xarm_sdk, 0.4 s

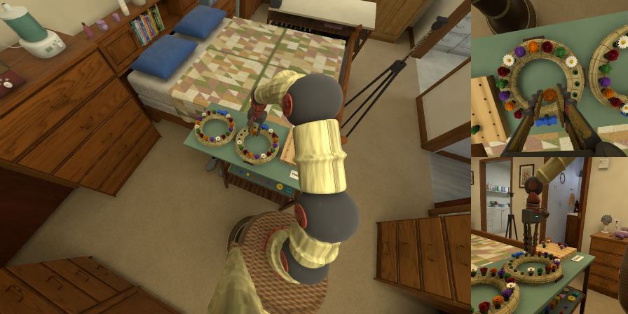R 609 246 932, 0 -1 -100, 25 97 -1, 29. Base. Camera 40 211 1717, 43 12 -90, 26 -97 0
arm.set_servo_cartesian([609.4, 246.2, 932.0, -179.3, 0.1, 165.4])
arm.set_gripper_position(185)
base.move(0.0, 0.0, 0.0)

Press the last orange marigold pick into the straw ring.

arm.set_servo_cartesian([598.3, 325.3, 932.8, -179.6, 0.0, 165.5])
arm.set_gripper_position(149)
base.move(-0.1, -0.1, 0.0)
